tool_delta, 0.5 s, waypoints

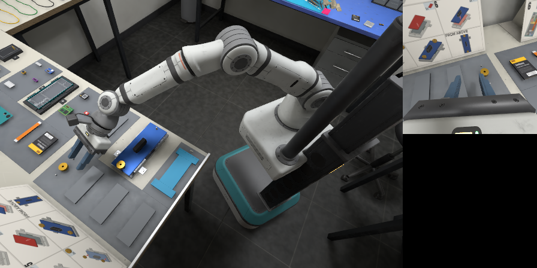R -345 632 275, -57 61 -55, -70 0 72, 42. Base. Camera 700, 6 85 52, 100 -7 0

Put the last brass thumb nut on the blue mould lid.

R512546556493501505500 B500500500
